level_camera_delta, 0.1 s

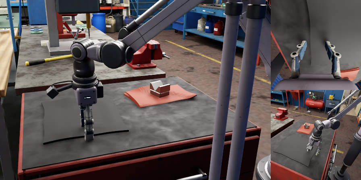R -139 391 746, -3 99 11, -31 -11 95, 62. Camera 411, 0 34 94, 100 0 0

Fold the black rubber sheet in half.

R496500513500500500499
